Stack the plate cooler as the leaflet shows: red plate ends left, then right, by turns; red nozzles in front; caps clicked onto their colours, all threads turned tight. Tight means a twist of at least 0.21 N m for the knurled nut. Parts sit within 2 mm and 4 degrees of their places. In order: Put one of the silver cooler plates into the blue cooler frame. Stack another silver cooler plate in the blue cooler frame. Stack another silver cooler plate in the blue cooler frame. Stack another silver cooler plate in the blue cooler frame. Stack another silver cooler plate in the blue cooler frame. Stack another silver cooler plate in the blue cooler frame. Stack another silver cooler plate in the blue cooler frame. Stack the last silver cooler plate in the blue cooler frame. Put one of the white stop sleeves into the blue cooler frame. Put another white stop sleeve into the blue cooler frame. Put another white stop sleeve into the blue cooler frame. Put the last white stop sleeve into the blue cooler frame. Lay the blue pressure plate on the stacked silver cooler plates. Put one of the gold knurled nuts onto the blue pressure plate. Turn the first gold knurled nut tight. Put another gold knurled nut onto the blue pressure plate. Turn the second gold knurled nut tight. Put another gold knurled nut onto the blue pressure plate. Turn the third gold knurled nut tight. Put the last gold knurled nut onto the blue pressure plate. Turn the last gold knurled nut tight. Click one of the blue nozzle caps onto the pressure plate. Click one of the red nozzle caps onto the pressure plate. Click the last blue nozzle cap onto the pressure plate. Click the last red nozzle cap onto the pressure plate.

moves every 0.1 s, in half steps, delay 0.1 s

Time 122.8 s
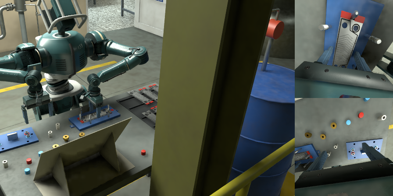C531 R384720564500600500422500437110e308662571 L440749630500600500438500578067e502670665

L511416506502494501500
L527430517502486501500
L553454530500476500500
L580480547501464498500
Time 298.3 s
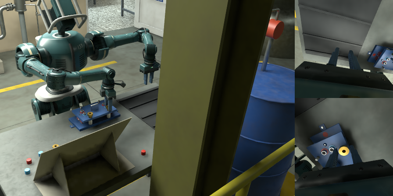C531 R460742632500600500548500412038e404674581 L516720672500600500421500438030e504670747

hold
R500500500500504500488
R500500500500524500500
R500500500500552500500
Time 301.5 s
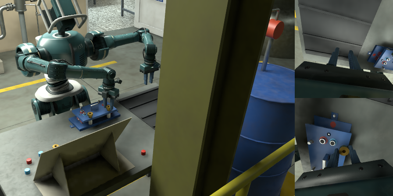C531 R460742632499600500591501458038e405664584 L516720672500600500421500438030e504670747

R501500498500420500500
R501502498500394500500
R500500500500386500500
R500500500500384500500
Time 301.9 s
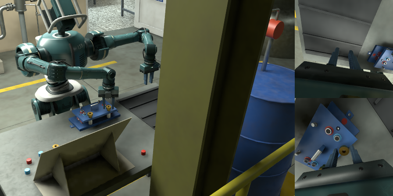C531 R460742631500600500592500539038e405666583 L516720672500600500421500438030e504670747

R500500500500382500500
R500500500499382502500
R500500500499382502500
R500500500502384501500
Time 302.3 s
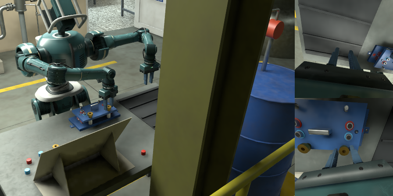C531 R460742631500600500538501592038e405668583 L516720672500600500421500438030e504670747

R500500500502384501500
R500500500500382500500
R500500500500382500500
R500500500499382502500
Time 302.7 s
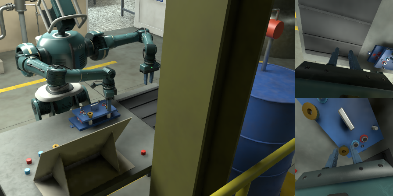C531 R460742631500600500443500582038e405670582 L516720672500600500422500438030e504670747

R500500500499382502500
R500500500502382501500
R500500500502384501500
R500502500500384500500
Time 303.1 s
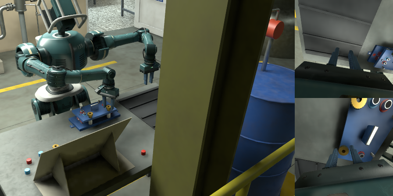C531 R460742631500600500402500518038e404672582 L516720672500600500422500438030e504670747

R500502500499384502500
R498500499499382502500
R500500500502384501500
R500500500502382501500e500498500
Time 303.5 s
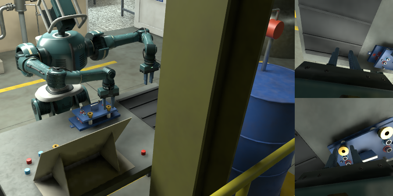C531 R460742632500600500423500436038e404673582 L516720672500600500422500438030e504670747

R501500498500382500500
R500500500500382500500
R500500500499382502500 L500500500
R500500500499388502500
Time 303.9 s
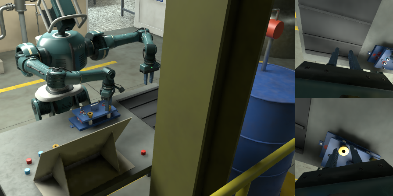C531 R460742631500600500502500400038e404673581 L516720672500600500421500438030e504670747

R500500500500414500500
R500500500500442500500
R500500500500470500500
hold
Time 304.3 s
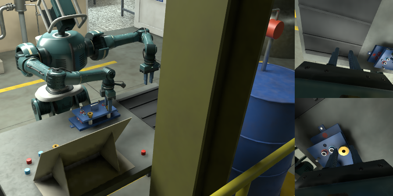C531 R460742631500600500547500412038e404673581 L516720672500600500422500438030e504670747

hold
R500500500500524500488
R500500500500554500500
R500500500500582500500
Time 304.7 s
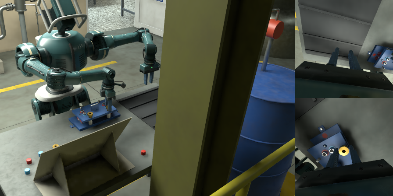C531 R460742631500600500522500403030e404673581 L516720672500600500422500438030e504670747

R500500500500604500500
R500500500500616500500
R500500500498618499496
R500500500498618499500e500492500
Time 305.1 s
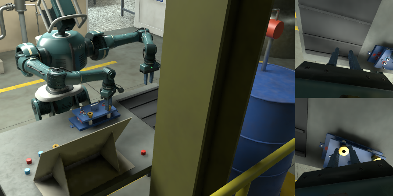C531 R460742632499600500449500414030e405673582 L516720672500600500422500438030e504670747

R500500500498616499500 Le500502500
R498500499500616497500e498492499
R498500499501618498500 Le500506500
R498500499500618500500e502488504
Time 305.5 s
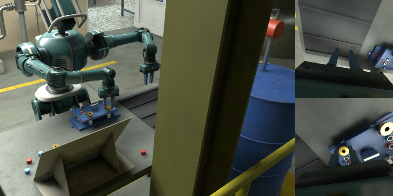C531 R460742632500600500400500495030e405672582 L516720672500600500422500438030e504670747

R498500499500616500500
R498500499498618499500
R498500499498618499500
R498500499498616499500
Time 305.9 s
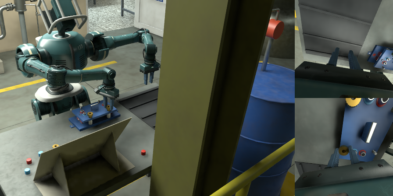C531 R460742632500600500433500574030e405670582 L516720672500600500422500438030e504671747

R498500499498616499500
R498500499498618499500
R497500500498618499500
R497500500498616499500
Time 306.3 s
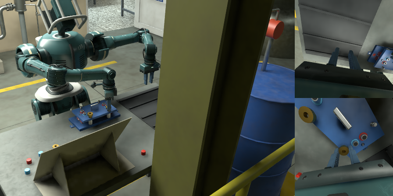C531 R460742631500600500516500599030e405669583 L516720672500600500421500438030e504671746

R497500500500616500500
R497500500500618500500
R497500500500618500500
R499500502500618500500
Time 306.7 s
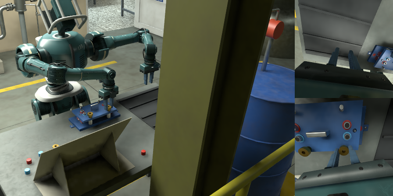C531 R460742631500600500580500560030e405667583 L516720672500600500421500438030e504671746

R499500502500616500500
R499500502498616499500
R499500502498612499500
R499498502501588498500
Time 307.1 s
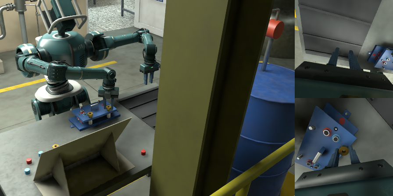C531 R460742631499600500595501469030e405665584 L516720672500600500421500438030e504671746

R499498502501554498510
R499498502500506500508
R500500500500460500500
R500502500500420500500
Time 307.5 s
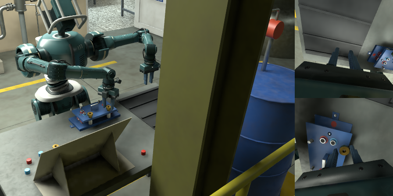C531 R460742632500600500597500476038e405665584 L516720672500600500422500438030e504671746

R500500500500394500500
R500498500500384500500
R500500500499384502500
R500502500499384502500
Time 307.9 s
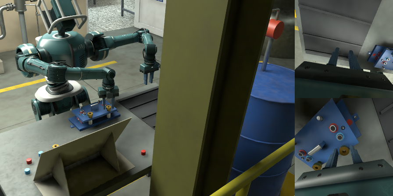C531 R460742632500600500587500549038e405667583 L516720672500600500421500438030e504671746

R500500500500382503500e500506497
R501500498502382501500
R500500500502384501500
R500500500500384500500
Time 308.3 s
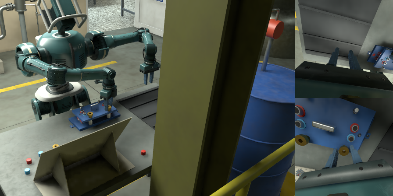C531 R460742632499600500517500599038e405669583 L516720672500600500421500438030e504670747

R500500500500382500500
R500502500500384500500
R500500500499384502500
R500500500500384503500
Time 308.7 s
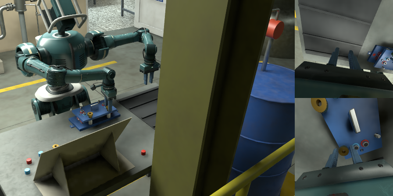C531 R460742631500600499434500575038e405671582 L516720672500600500421500438030e504670747

R500500500502384501500
R500500500502382501500
R500500500500382500500
R500500500500384500500
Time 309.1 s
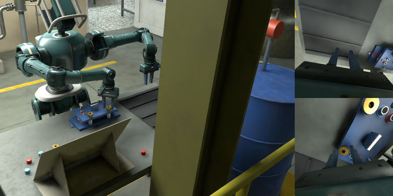C531 R460742632500600500401500485038e404672582 L516720672500600500422500438030e504670747

R500500500499384502500
R500500500499384502500
R500500500500382503500
R500500500502382501500
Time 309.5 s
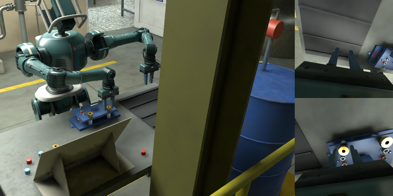C531 R460742632499600500449500414038e405673582 L516720672500600500422500438030e504670747

R500500500502382501500
R500500500499384502500
R500500500499388502500
R500500500500412500500
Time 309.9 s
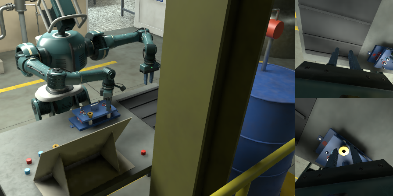C531 R460742632500600500530500405038e405674582 L516720672500600500422500438030e504670747

R501500498500442500500
R500500500500470500500
hold
hold
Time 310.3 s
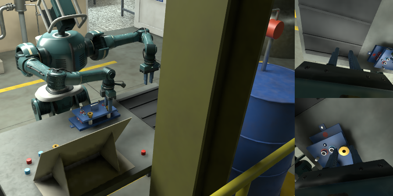C531 R460742632500600500548500412038e404674581 L516720672500600500421500438030e504670747

hold
R498500499500524500488
R500500500500554500500
R500500500500582500500e502494501
R500500500500604500500 Le500502500
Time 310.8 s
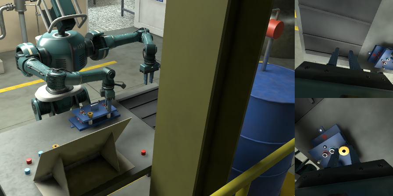C531 R460742631500600500513500401029e404674582 L516720672500600500421500438030e504669747

R500500500500616500500e500496500
R500500500500616500500 Le500504500
R500500500498616499500e500488503
R500500500498618499500 Le500506500
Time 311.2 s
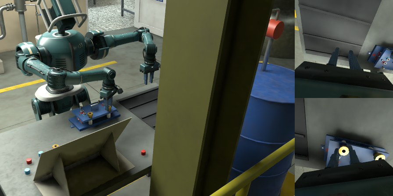C531 R460742632499600500441500419029e405673582 L516720672500600500422500438030e504671747

R498500499498618499500
R498500499498616499500
R498500499498616499500
R498500499500616500500
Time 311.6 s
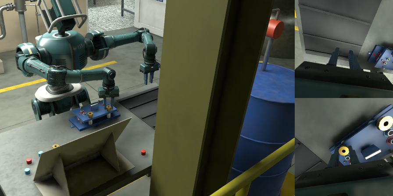C531 R460742632499600500400499495029e405671582 L516720672500600500422500438030e504670747

R498500499500618500500
R498500499498618499500
R498500499498618499500
R498500499498618499500
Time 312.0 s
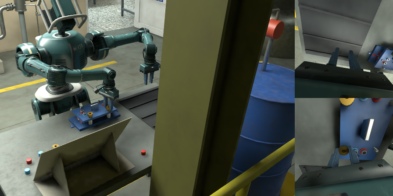C531 R460742632499600500433499574029e405670582 L516720672500600500421500438030e504670747

R498500499498618499500
R498500499498616499500
R497500500500612500500
R497500500500602500500
